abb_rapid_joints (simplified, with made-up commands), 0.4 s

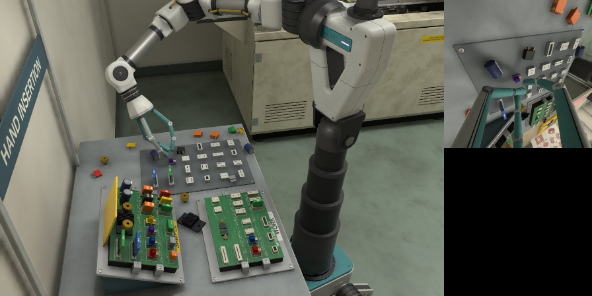R joints 84 63 -114 79 -54 73 55, 451 -289 51, -28 47 -84, -53 65 54, 24, tips 0 15 189, 17 9 199, -17 10 199. Torso joints 442. Base. Camera 758 748 892, -35 -71 -61, -89 45 -1
MoveAbsJ [83.8,63.0,-113.8,78.9,-53.8,73.0,54.5], v10, fine, tool0;
g_MoveTo 23.6;
Set_thumb [0.0,15.2,189.4];
Set_index [17.1,9.5,199.2];
Set_middle [-17.3,9.7,199.4];
Set_torso [442.3];
Set_base [0.0,0.0,0.0];

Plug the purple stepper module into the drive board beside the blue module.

MoveAbsJ [86.0,49.3,-116.7,67.3,-57.7,87.2,37.5], v150, fine, tool0;
g_MoveTo 23.2;
Set_thumb [0.0,15.3,189.3];
Set_index [17.2,9.5,199.2];
Set_middle [-17.3,9.8,199.3];
Set_torso [443.8];
